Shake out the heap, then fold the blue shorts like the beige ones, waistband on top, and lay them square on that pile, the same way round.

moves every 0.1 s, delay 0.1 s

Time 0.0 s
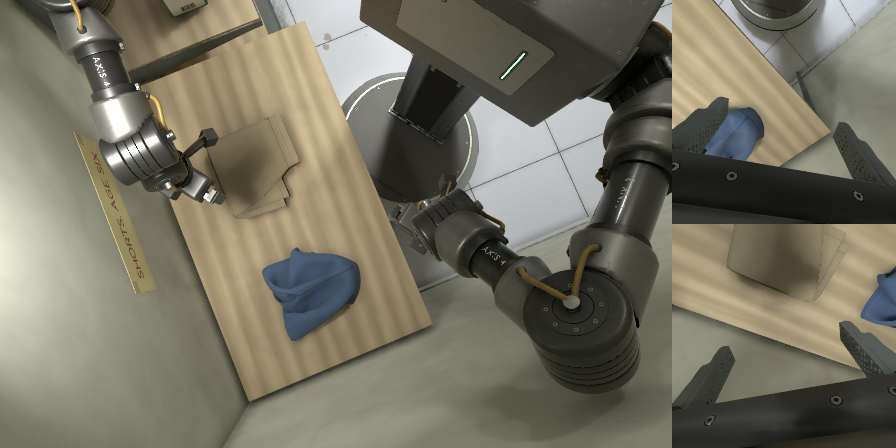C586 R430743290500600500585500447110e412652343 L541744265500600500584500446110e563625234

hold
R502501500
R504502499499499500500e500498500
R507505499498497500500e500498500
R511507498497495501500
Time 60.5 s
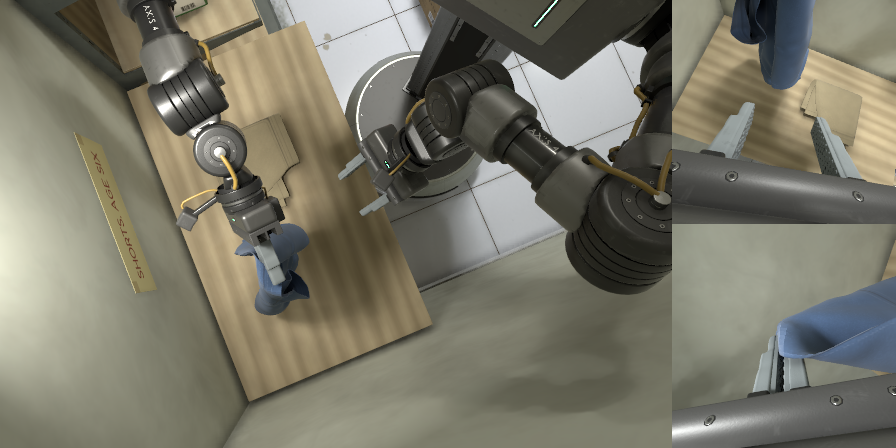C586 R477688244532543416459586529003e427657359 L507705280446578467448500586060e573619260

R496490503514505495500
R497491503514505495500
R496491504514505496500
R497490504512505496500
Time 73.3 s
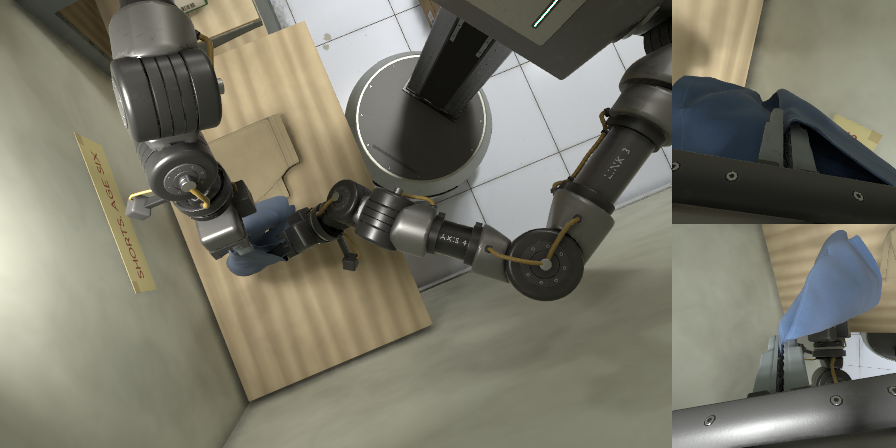C586 R467674257518589459466545583003e445621346 L468736253429558460450419471004e573673251

R500499502 L503501497499501496500
R499500503 L504498495497502495500
R499502504 L504496493495503494500
R499502505500501501500 L505495490493504493500
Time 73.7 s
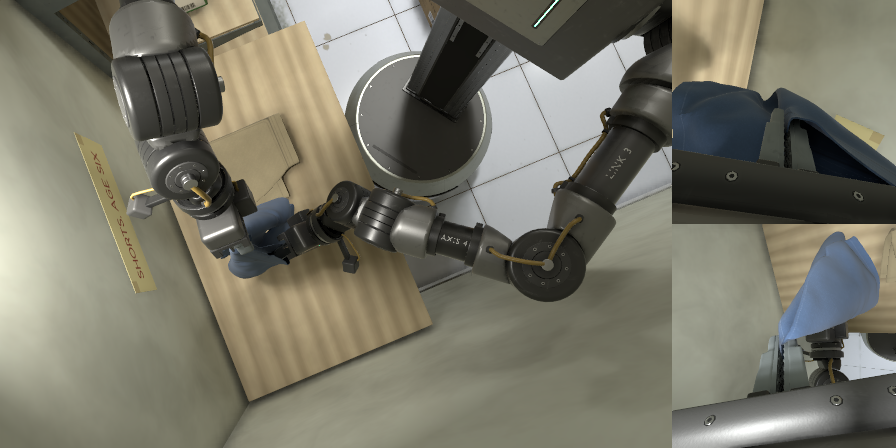C586 R467675257518589458466545582003e444622347 L469734251431560459445420475003e572671251

R500500506 L506495488492505492500
R500499507500500501500 L507494486491506491500e498481499
R500500508500500501500 L508493485490506491500
R500500508 L508492484489507490500
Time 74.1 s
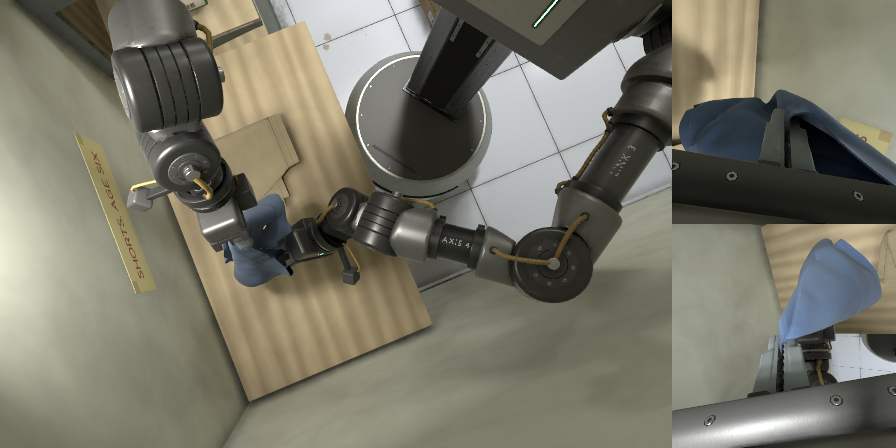C586 R467675260516589458466545582003e442621349 L472732246435563457434425490003e572663250

R500500508500500501500 L509492483489507489500
R500500508 L509490483489507489500
R501501508501501501500 L509489483488507488500
R501502507501501501500 L509489483487508488500
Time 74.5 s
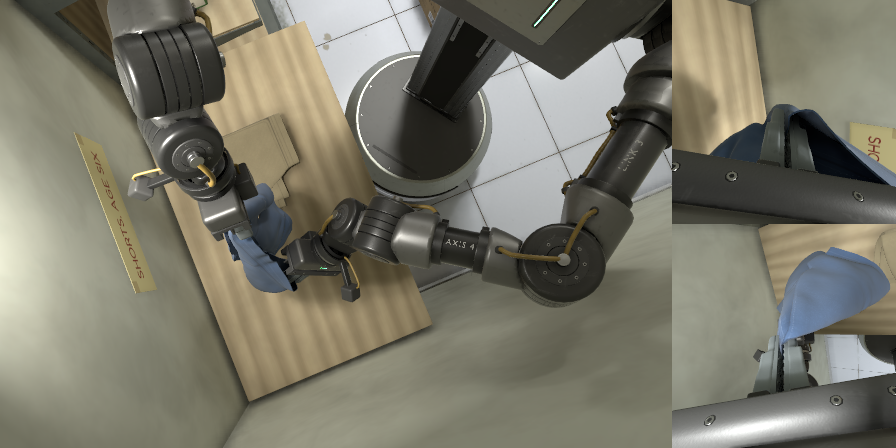C586 R467675263515589458466545583003e441622351 L476728238441565453423437510003e571656250

R501503507 L509489483487508488500
R501503506500500501500 L509488484488507488500
R501503506500500502500 L508488485488507489500e496480505
R501504505 L507488487489507490500
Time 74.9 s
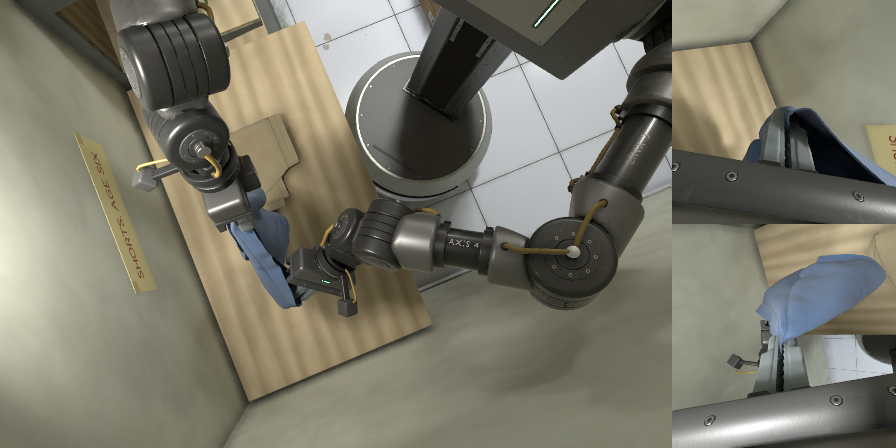C586 R467677265513590458465544583003e439622353 L479723231447566447416455529002e571648252

R502504504 L507489489489506490500
R502503504501501501500 L507490490490506490500
R502503504 L507492491492506491500
R502504503 L507492492494506492500
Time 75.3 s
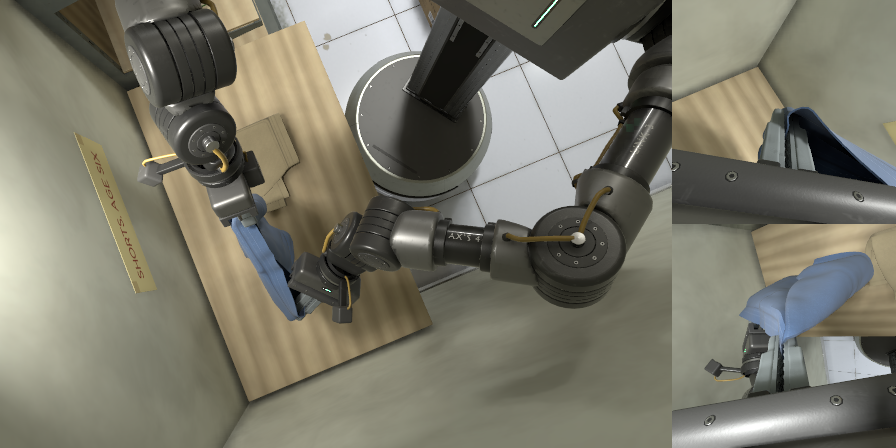C586 R468679267512590459465542584003e439623353 L482719226451565442414474544002e570642253

R502504503500500501500 L507492493495506491500
R503504503 L507492493496507490500
R503505504499501501500 L507490493497508491500
R503506504 L508490493497507491500
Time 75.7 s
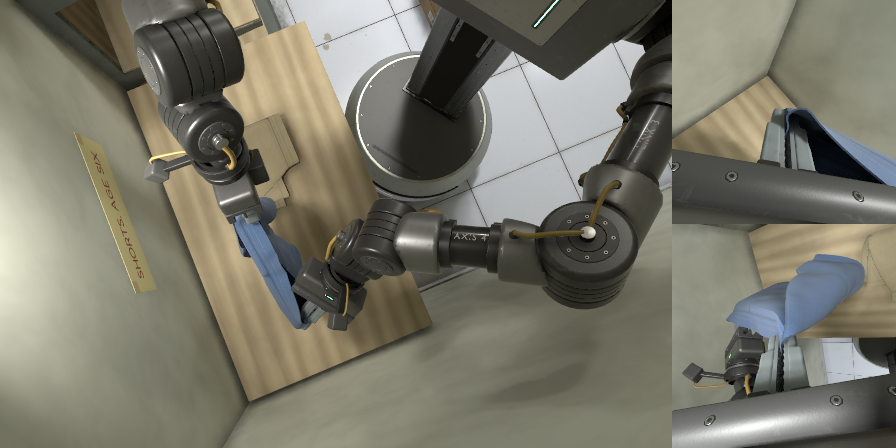C586 R469681268511590459465542584003e438624354 L485715223454567443417489554002e571637253

R504507505 L509489493497507490500
R504508505500500501500 L509489494497507490500
R504509504 L509488494496508490500
R505509504 L509488495497508491500
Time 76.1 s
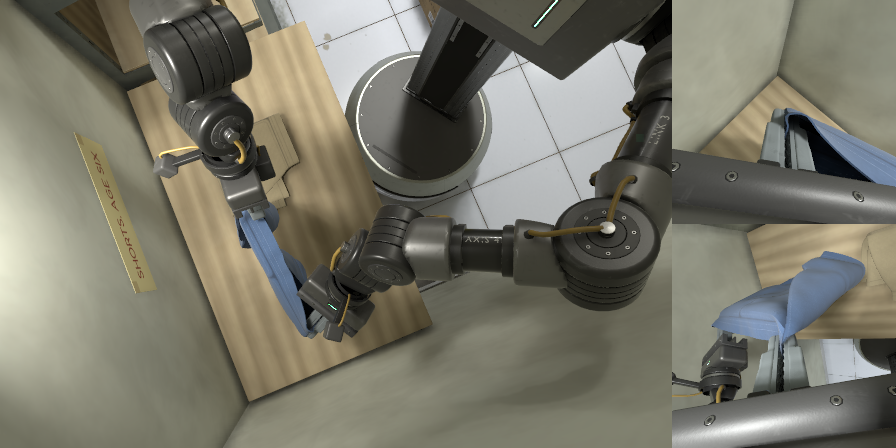C586 R471684270510590458465543583003e437626354 L489711220457571444422503563003e573631254

R505508504500501501500 L509488495497507491500
R505509504 L509488495497507491500
R505509503500500501500 L509487496497506491500
R505509503 L508488496497506491500
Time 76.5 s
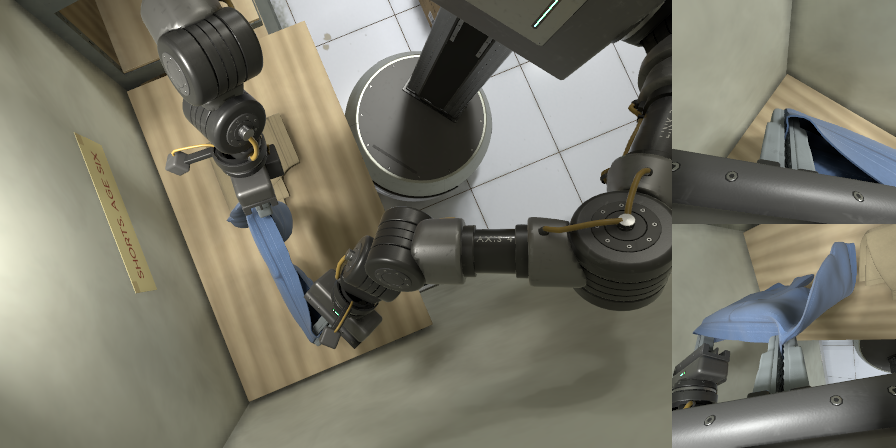C586 R473688271509590458465543584003e436628354 L492705218461574446431516571003e575625255

R505509503e500501499 L507489497497506492500
R505509502500501501500 L507489498497506493500
R504507502 L507490498497505494500
R504507501 L507491498498504494500e502496501
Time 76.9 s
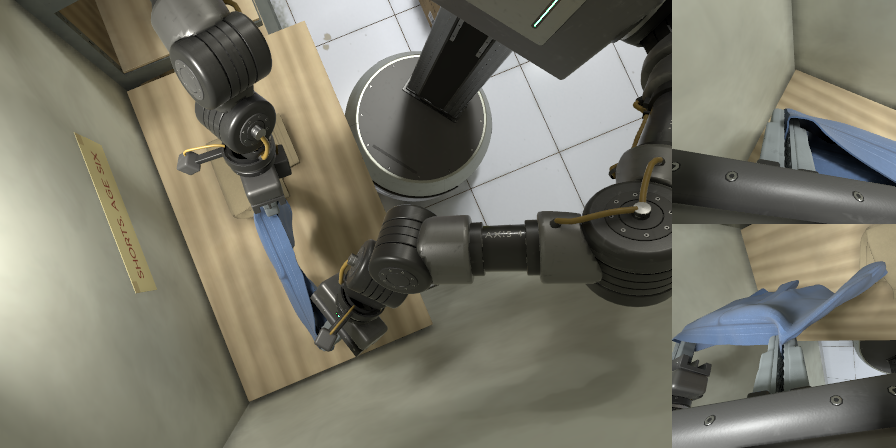C586 R475692272508590457465543584003e436629353 L495700218465576446441526576003e576621257

R504506501 L505492498498504494500e502498500
R503506501500500501500 L504493498498503496500
R502505501 L503494498498502497500
R501503502 L503496499499502498500
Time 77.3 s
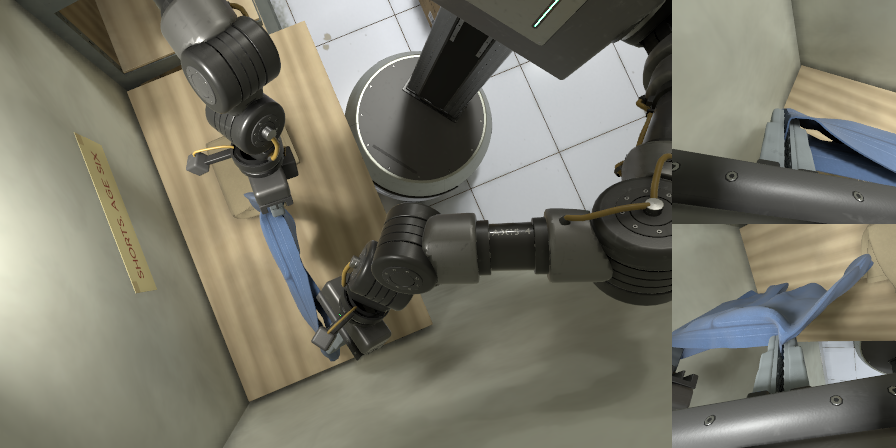C586 R477695272507590457465543583004e436631352 L497698217467577446447532578003e576619257

R501501502 L502497499499501498500
L502499499500500499500
hold
hold
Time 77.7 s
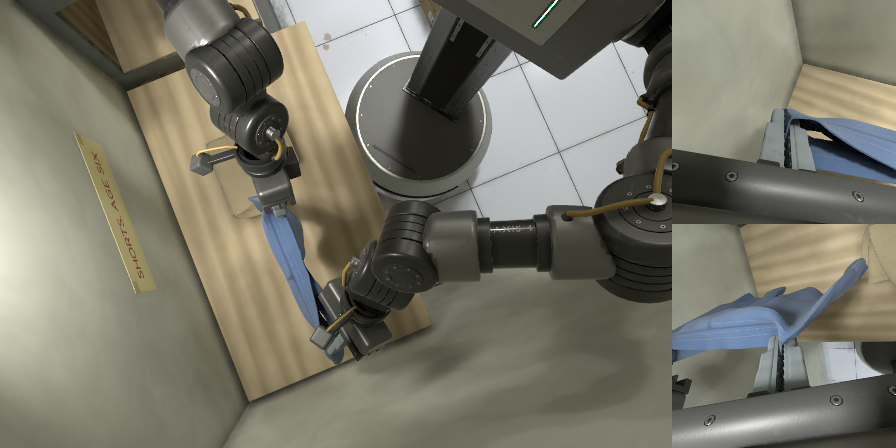C586 R477696272507590456465543583004e436631352 L498697217468578446449534579003e576619258

hold
hold
hold
hold
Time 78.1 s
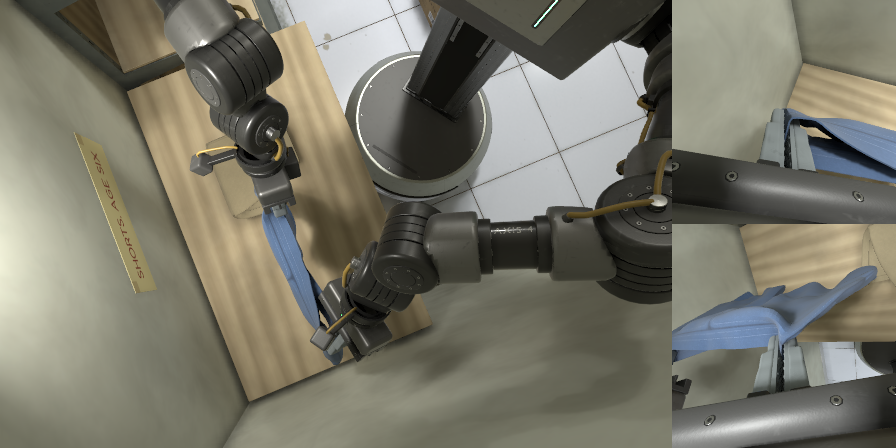C586 R477696272507590456465543583004e436631352 L498697217468578446449534579003e576619258

hold
hold
hold
hold
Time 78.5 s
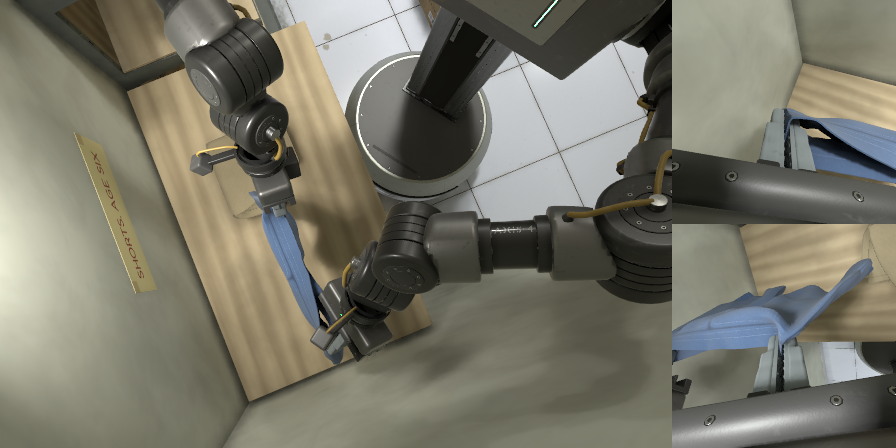C586 R477696272507590456465543583004e436631352 L498697217468578446449534579003e576619258

hold
hold
hold
hold
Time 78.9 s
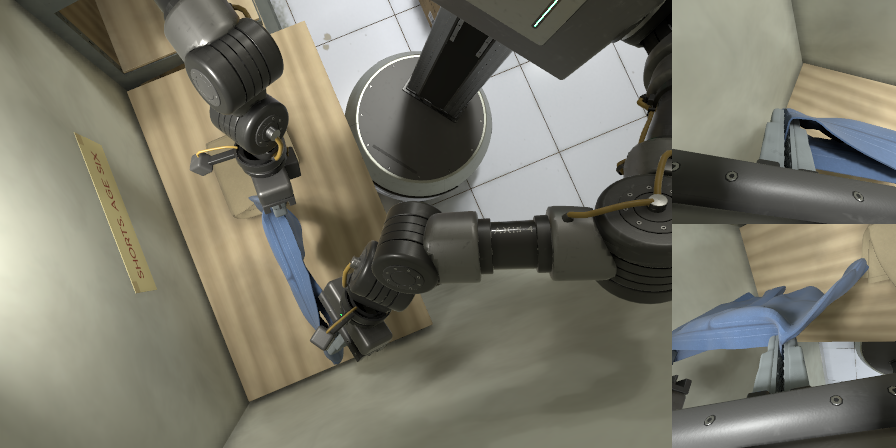C586 R477696272507590456465543583004e436631352 L498697217468578446449534579003e576619258

hold
hold
hold
hold
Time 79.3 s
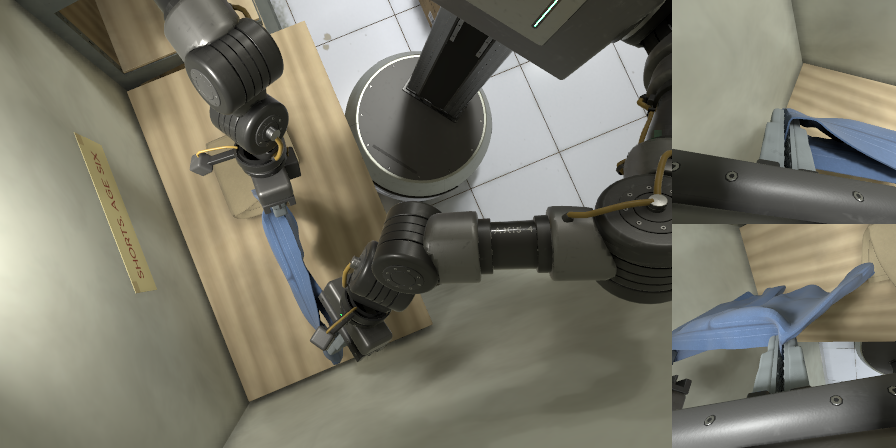C586 R477696272507590456465543583004e436631352 L498697217468578446449534579003e576619258

hold
hold
hold
hold
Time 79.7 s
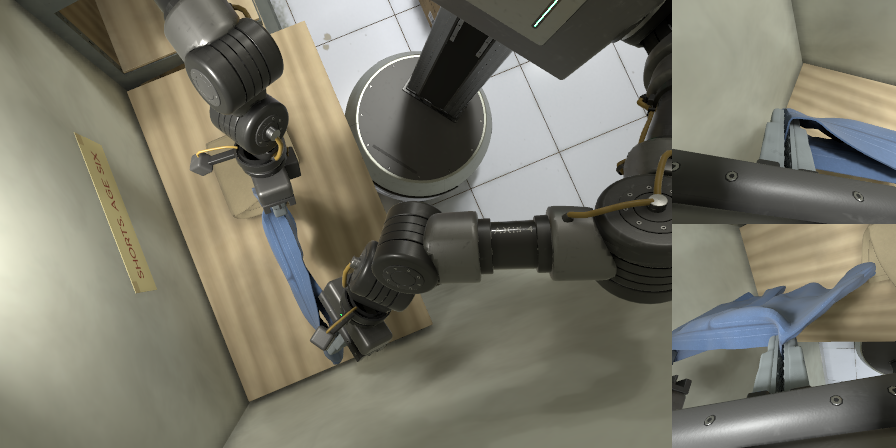C586 R477696272507590456465543583004e436631352 L498697217468578446449534579003e576619258

hold
hold
hold
hold
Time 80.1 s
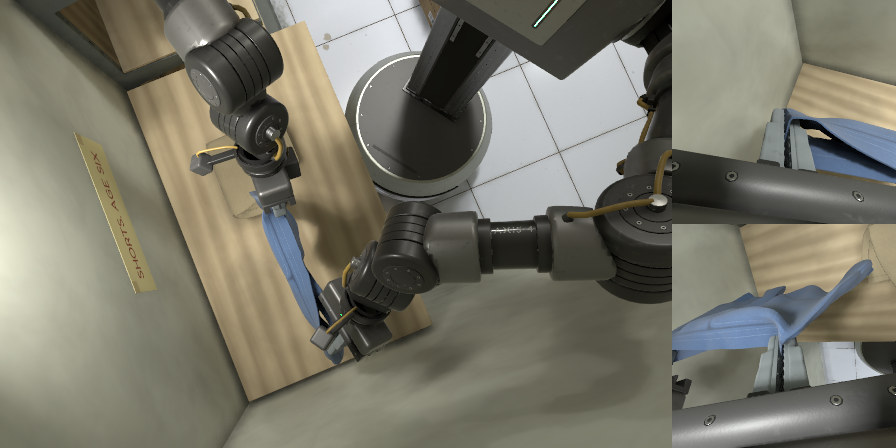C586 R477696272507590456465543583004e436631352 L498697217468578446449534579003e576619258

hold
hold
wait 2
R503476503 L505475501
R506462504e510468506 L507462502
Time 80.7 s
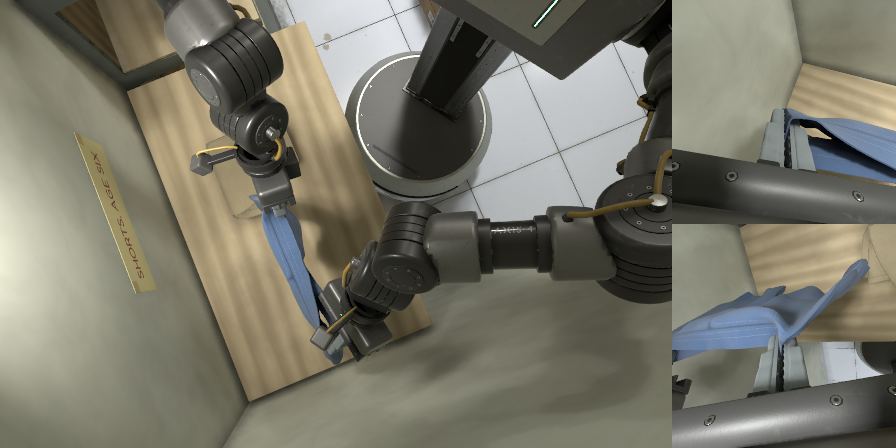C586 R477695272508590457465543583004e437629352 L498696217469578446449534579003e578617258

R497506501e502492502 L499505498
R488551498e492525496 L490551495
R494516499e498506499 L495517496
R504460502e509472505 L506461499
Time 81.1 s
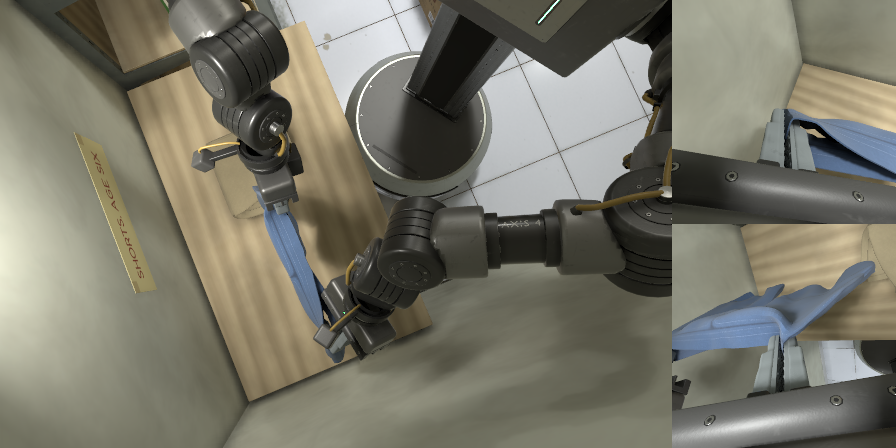C586 R477699272507590457465543583004e437629352 L498700218469578446449534579003e576620258

R502487504e503491501 L504486501
R497539503e492527495 L498537501
R501510504e499507498 L502509501
R506458504e510471505 L508458501
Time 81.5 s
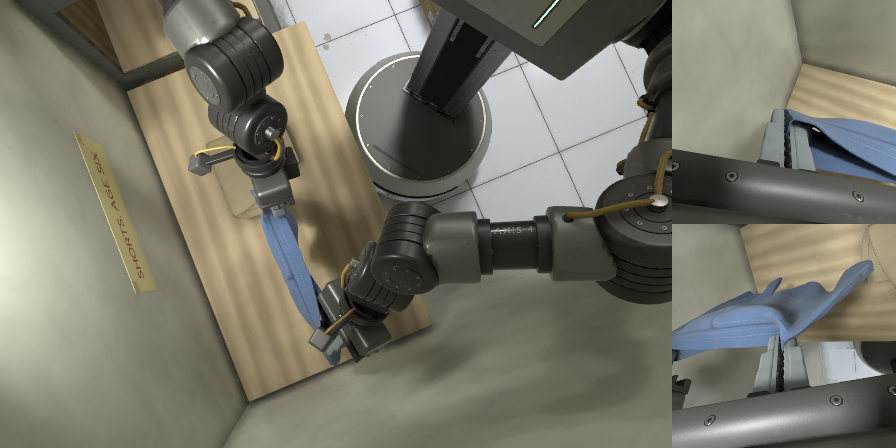C586 R477699272507590457465543583004e437629352 L498700218469578446449534579003e576620258

R499489501e503491501 L501489499
R490546499e491530494 L492546496
R492537498e493522496 L493537495
R498495499 L500494497
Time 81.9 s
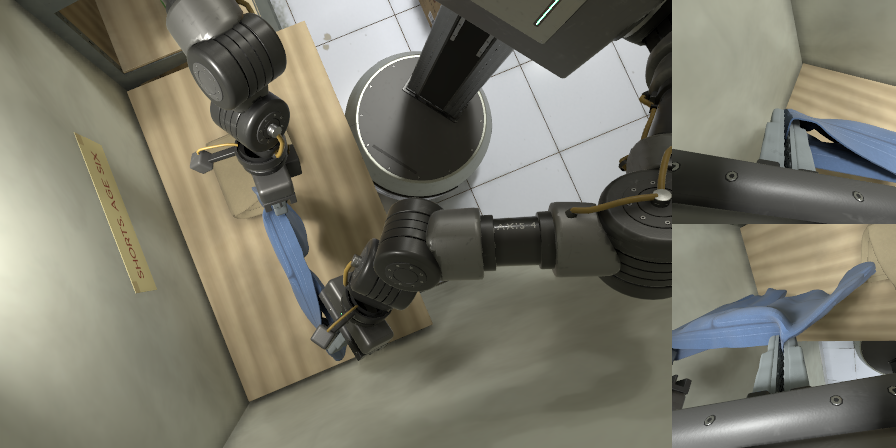C586 R476700272507590457465543583004e436631352 L497702217468578446449534579003e574623257

R503481503 L506480501
R506489507 L508488504
hold
hold
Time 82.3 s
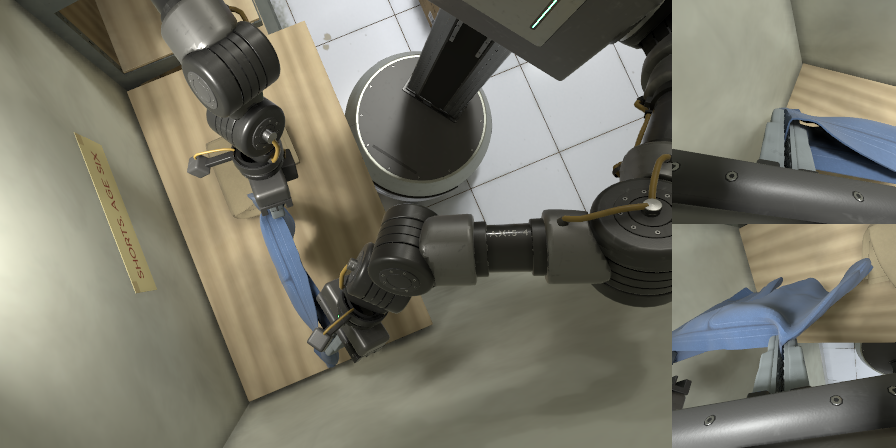C586 R477695272507590456465543583004e437628352 L498696218468578446449534579003e576619257

R496502499
R496502499
hold
hold
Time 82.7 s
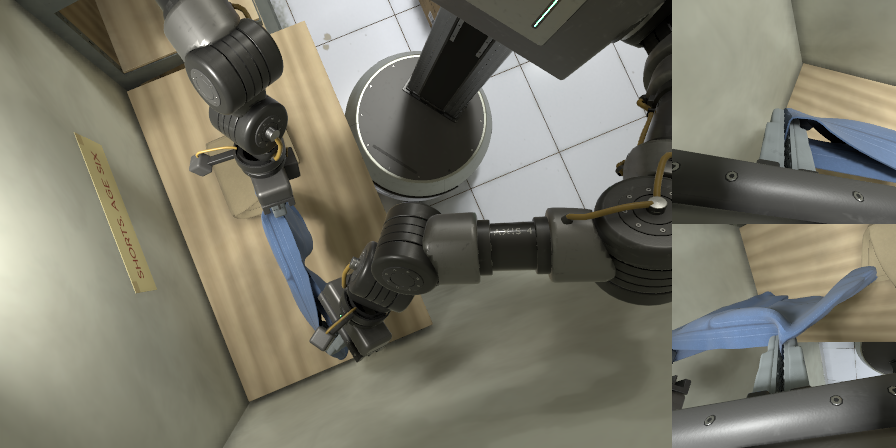C586 R476696271508590457465543583004e437628352 L497697217468578446449534579003e576619257

R498499501 L500499499499500501500
R493501498500500502500 L494500495498499503500
R485503493500500504500 L487503490498499505500
R479504489499500505500 L481504487498499506500
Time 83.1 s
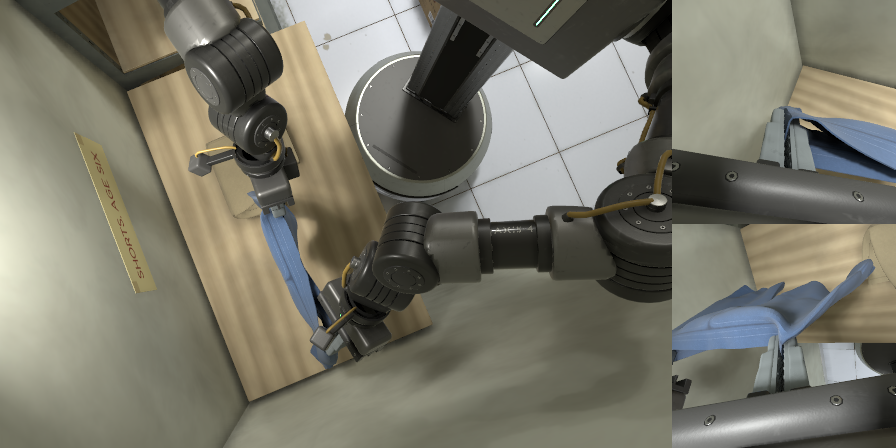C586 R475696271506590456464543583004e437628352 L496697216466576445448534578003e575621257

R475505487498499506500 L477504485497498507500
R473505487498499507500 L475504484496498509500
R472504486498500508500 L473504483496498510500
R471505485498499508500 L473505482496498510500
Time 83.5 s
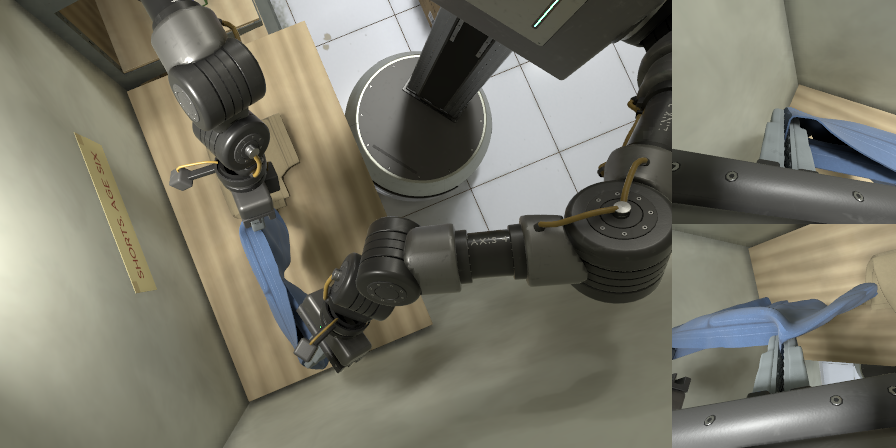C586 R465698265499588453459542581004e437630351 L486699210460570441443531576003e570628257

R471507485498499508500 L474506482496498509500
R473508486498499508500 L474507483496498509500
R474510487497500508500e502504495 L475508484496499509500
R474511487497501508500 L476509485496500508500e487530502
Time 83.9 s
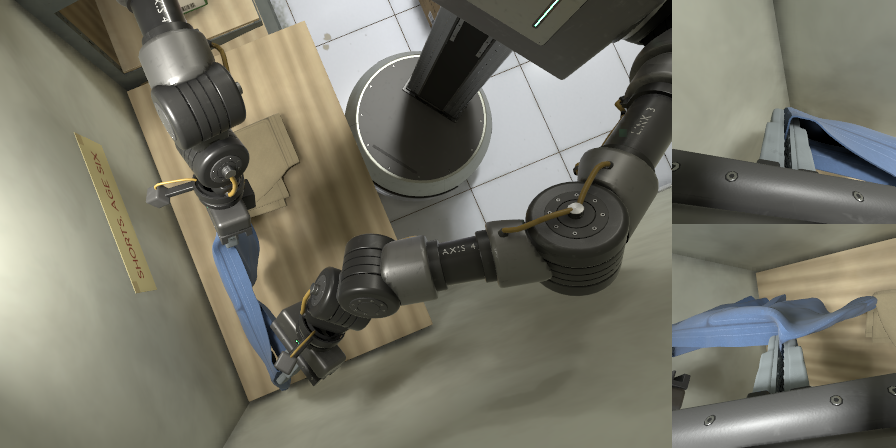C586 R454701258491586450453541578004e437633349 L474702203453562437437527573003e563638259

R473513486497501508500 L476512484496500508500
R473516486497500508500 L475516483496500508500
R473520486498500508500 L475519484497499508500
R475521488498501507500 L478521486497499508500e482545515
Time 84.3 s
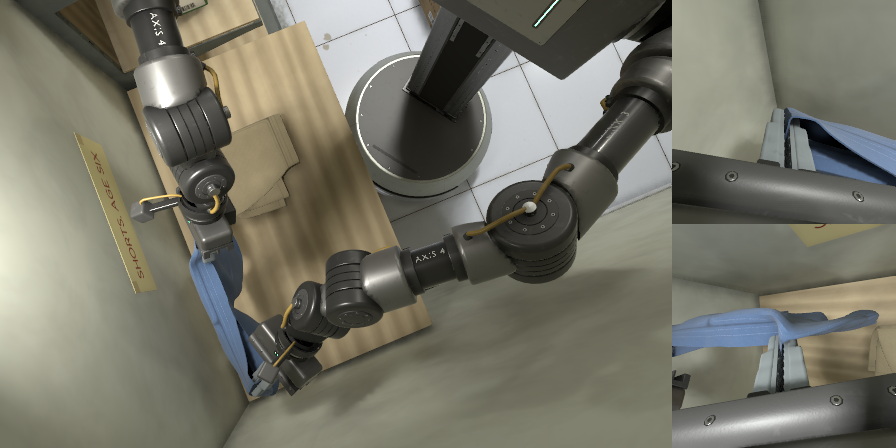C586 R443707251482582446448539576004e438638346 L463707197447553434435524572003e555654263

R481523492498501507500 L483522490497500507500e486545515
R489523496498500506500 L492523492497500506500e490539513
R499526500499500503500 L501526497498499503500e498529507
R507529504500501500500 L510529501499498500500e505518496
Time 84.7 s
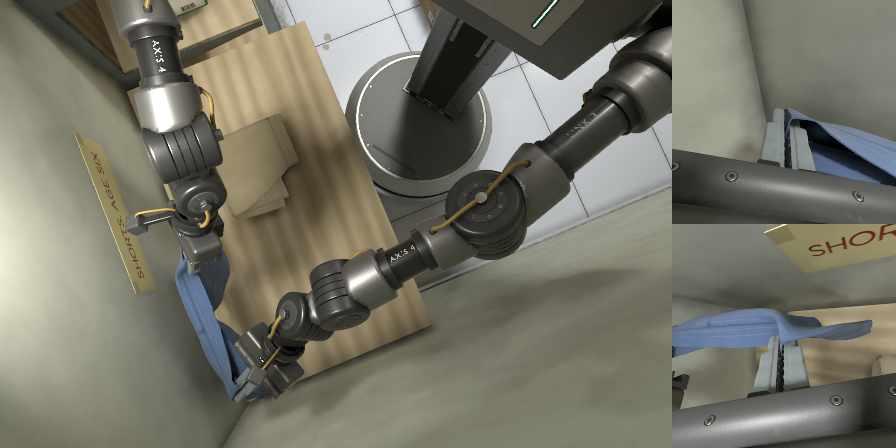C586 R437717248476579444446537575004e438644344 L457717193443547433433520571003e551670269

R513532507501501499500 L515531504500498499500
R516533508501500498500 L519533505500499498500
R519533509501500497500 L522533506500499497500
R521531510500500496500 L524532507501498496500
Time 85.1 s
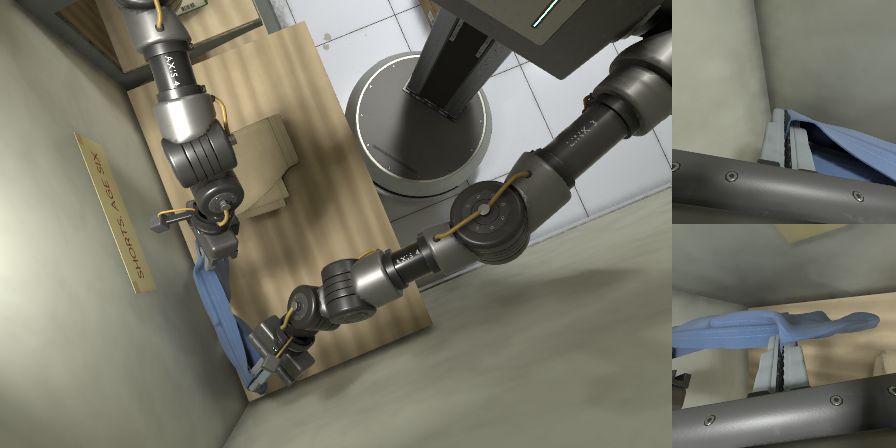C586 R443731250478580444447538576004e437653343 L463731195445548432433523570003e557673262

R523530512500500495500e498517500 L526531509501498494500
R524531513500500494500e498517501 L527531510501498493500
R527532513500499494500 L529531511502498492500
R529532513500499493500 L532532511502497491500
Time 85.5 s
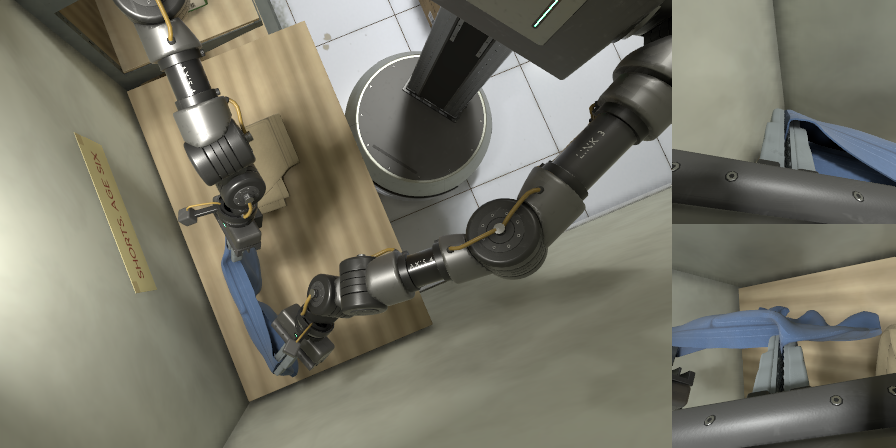C586 R453744255485581444450543575004e437661344 L474744200451554431433528569003e563674258

R530530513500499492500 L532531511502497491500
R531529513500499492500 L533531511502497491500
R530529514500499492500 L532529511501498491500
R530529514499499492500 L532529511501498491500
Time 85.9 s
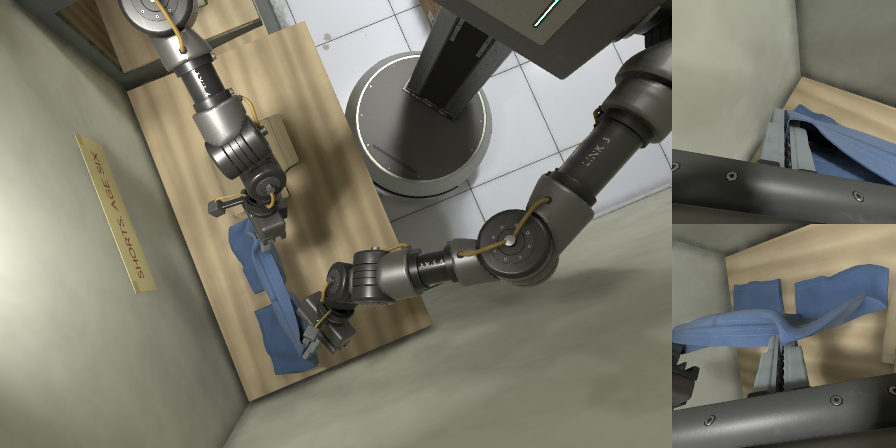C586 R467757260495582443453548574003e437671345 L487758205461562432435535568003e567677255

R528526513499499493500e502522503 L530527511502497492500
R527526513500499494500e503521502 L529526511502497492500
R527526512500499494500e504522502 L529526510501498493500
R527526511499499494500e504523504 L529526510501498493500
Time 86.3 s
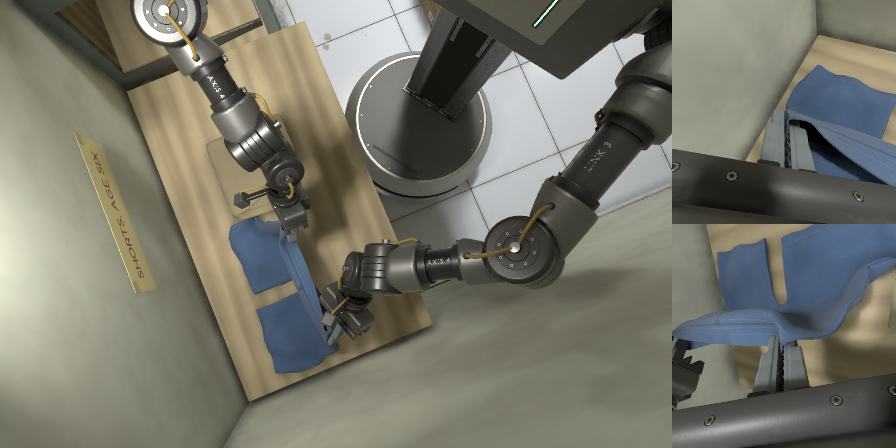C586 R479768265505582443458554573003e438681346 L499769210470567432438541567003e571682254

R527526512498499494500e505525505 L529526510501498493500
R528527513498500493500e506527506 L529527511501498492500
R528526513498500493500 L529527512501498492500
R528526513498500494500 L530526511500499493500
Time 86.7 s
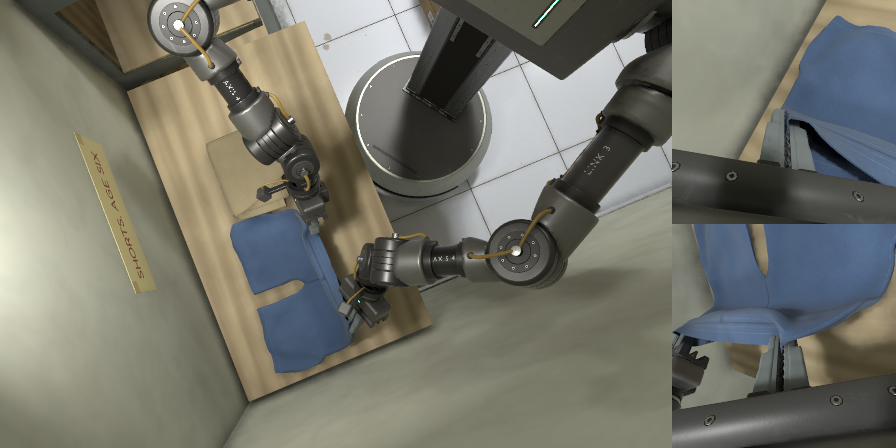C586 R491779270513580441463559571003e441692348 L512780215479571433442546567003e573688254

R528526512499500494500 L529525511500499493500
R527524511499499494500 L527524510501498493500
R524522511498499495500 L525522509501498494500
R521520510498500496500 L523520509501499495500e510516501
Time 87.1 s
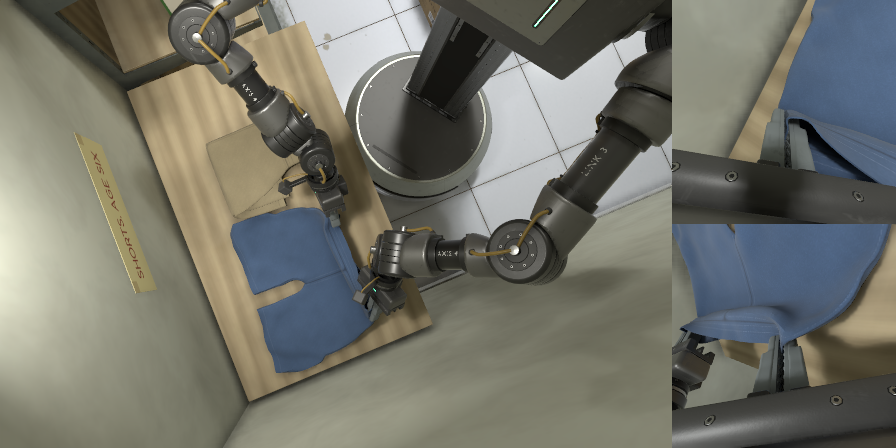C586 R502790274521577439467564570003e445703351 L524791219488574433445551566003e576694255

R519518509499500496500 L520516508500500495500e510515501
R515514507499500497500 L516513506500499496500
R511510505499500498500 L511510504500499497500
R507507504500500498500 L507506503
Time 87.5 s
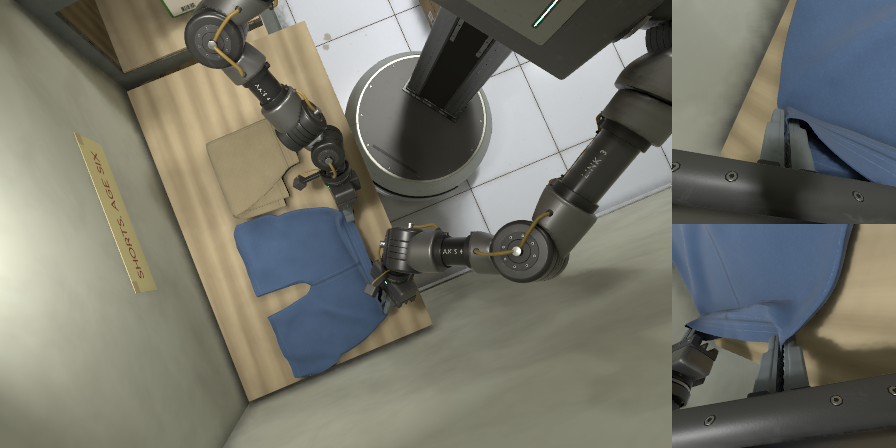C586 R510796278525575438471567569003e448710352 L531798223493575434448554566003e578699256

L503502501500500499500
R501501501
hold
hold
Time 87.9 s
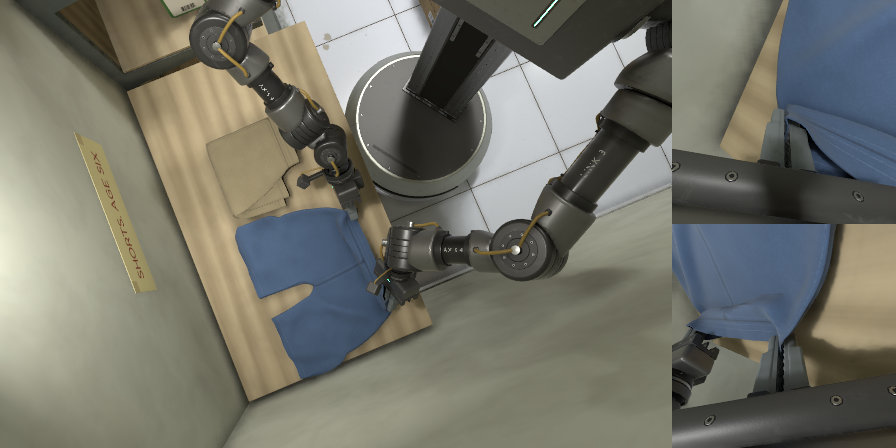C586 R511798278526574438472567569003e449710352 L533799223494575434449555566003e579699256

R501500502 L502500500
R503500502 L503500501500500501500
R505501503 L506500502
R507500504e502501498 L508500503499500502500
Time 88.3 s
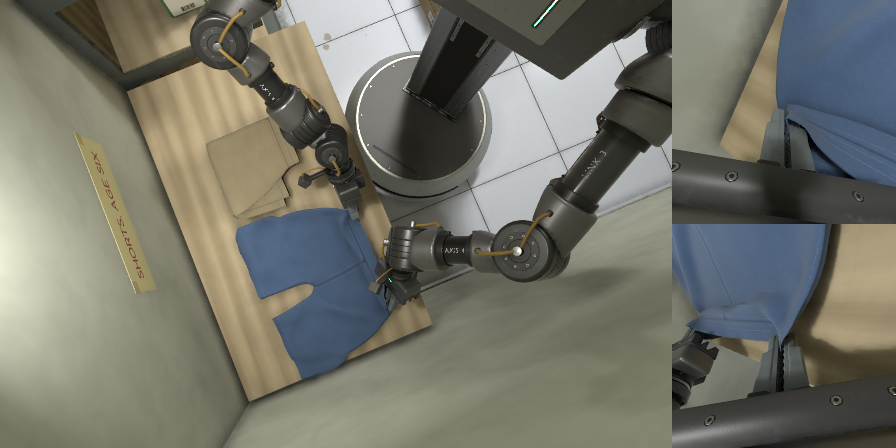C586 R512798279526574438472567569003e449711352 L534799224493575434448554566003e580699255

R508500505e502501498 L509501504499500503500
R509500505e503502499 L509501504499500503500
R509501506 L508500504499500502500
R507501505 L508500504499500502500
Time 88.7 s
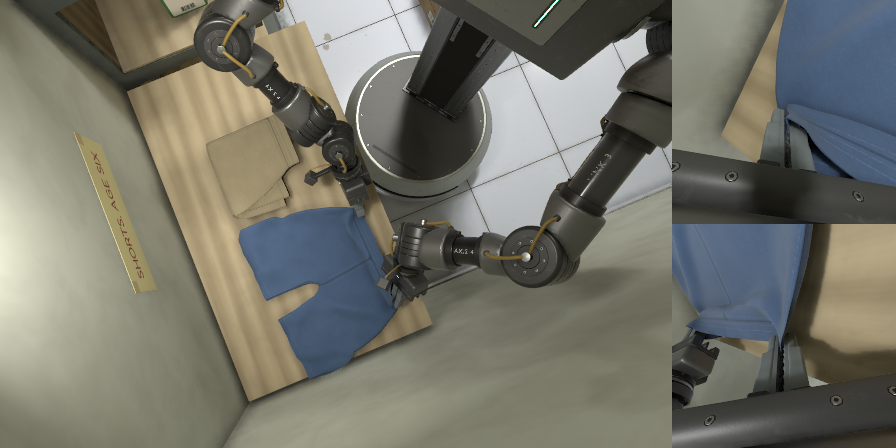C586 R516798281526574438472567568003e450712352 L537799226490573433446553565003e584699253

R505500503 L506501503
R504500502 L504501502
hold
L501500500
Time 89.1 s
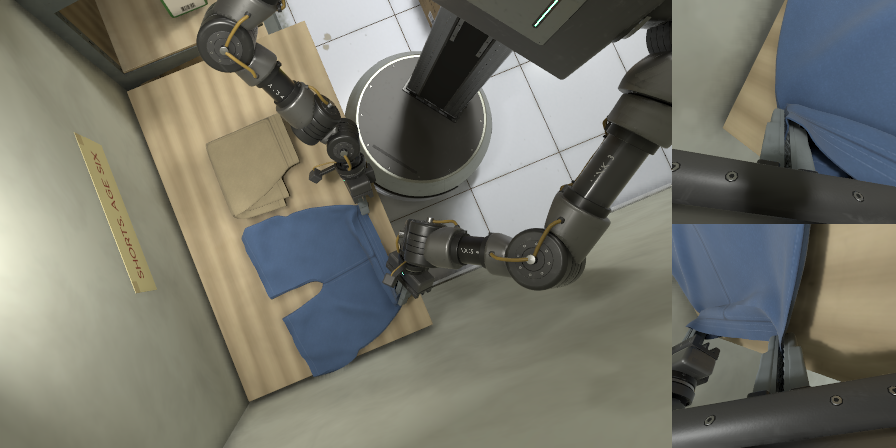C586 R518798282526574438472567569003e451712352 L539799227490573432446553565003e585699253

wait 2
R500500501500500500505 L501500500499500500506
hold
L500500500
hold
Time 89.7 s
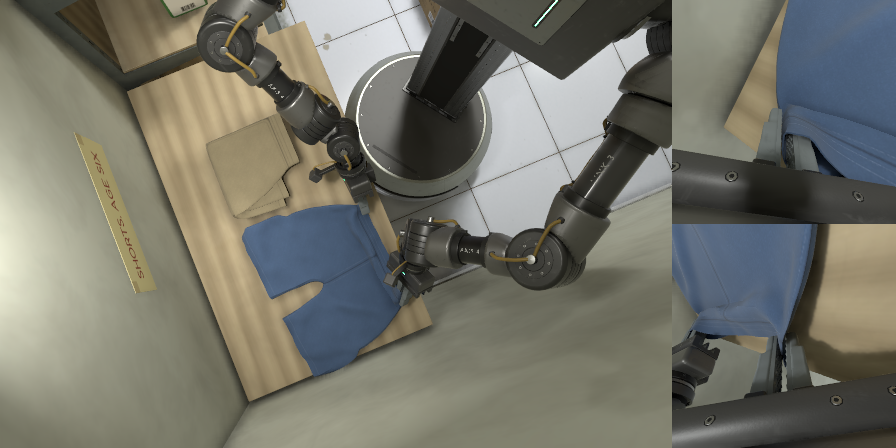C586 R518798282526574438471567568007e451713352 L539799226490572432445553565007e585699253

hold
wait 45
R500500500500500500508 L500500500500500500506
hold
hold
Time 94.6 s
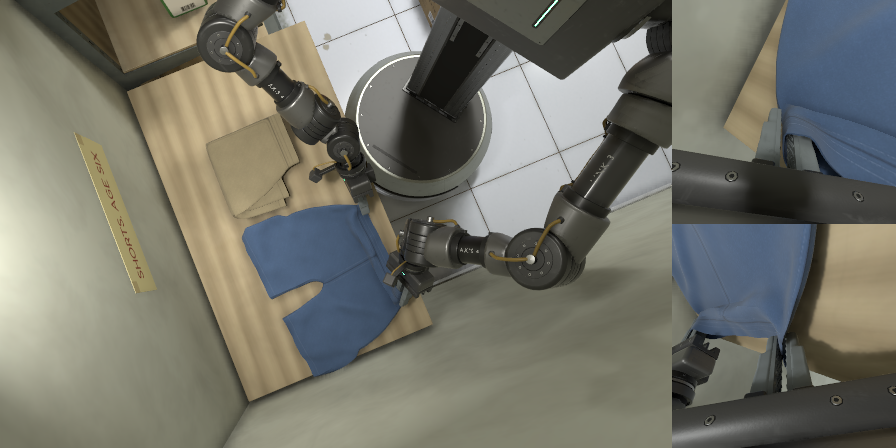C586 R518798282526574438472567569015e451712352 L539799226490572432446553565013e585699253

hold
R500500500500500500507 L500500500500500500507
hold
hold
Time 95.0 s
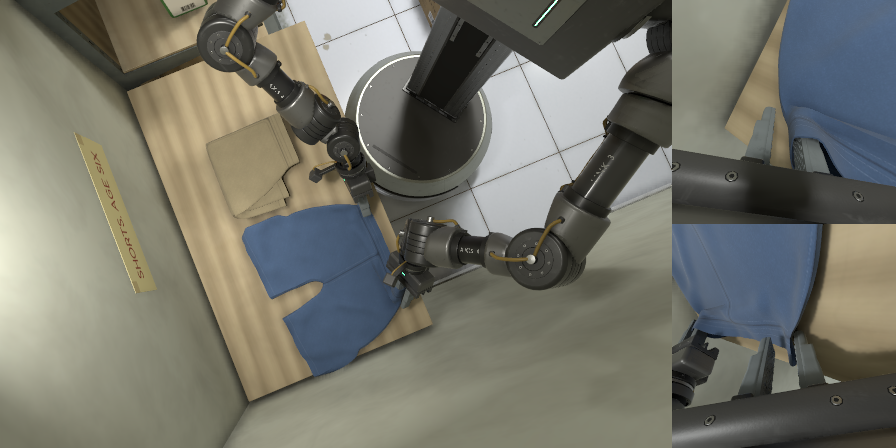C586 R518798282526574438472567569022e451712352 L539799226490572431445553565020e585699253

hold
R500499501 L501501502
R499497502 L503499503
R498494505 L505497506
R497491508 L506494508
R496489509 L506492511
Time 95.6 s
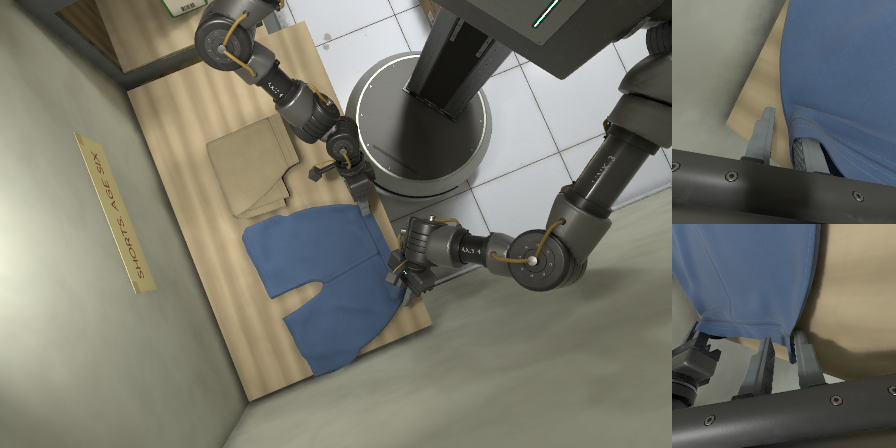C586 R517797283526574438472567569022e449711354 L540798228490572432446553565020e587699252

R496488510 L506490512
R496488510 L505490512
R497488509 L503491511
R496489507500500500503 L500491510501500500503
